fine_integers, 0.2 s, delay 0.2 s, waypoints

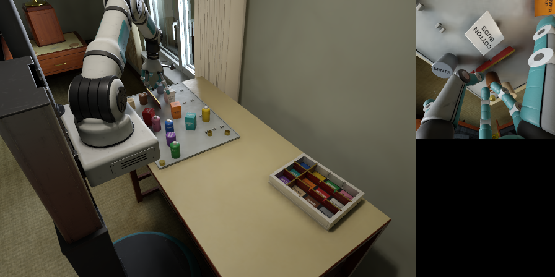R 415 541 96, -15 1 -99, -99 5 15, 20, tips 0 -18 147, 112 -37 129, 11 15 147, -11 14 147, -111 -36 131. Base. Camera -44 -661 799, 43 64 -64, 83 -55 0
41537,54111,9552,20845,-21962,-1676,2000,0,-1771,14689,11244,-3661,12945,1092,1467,14654,-1071,1446,14680,-11085,-3609,13105,0,0,0

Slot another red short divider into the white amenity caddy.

41537,54111,7552,20843,-21962,-1669,2015,0,-1779,14690,11217,-3651,12928,1091,1454,14678,-1078,1508,14655,-11343,-3686,12844,-18,15,0
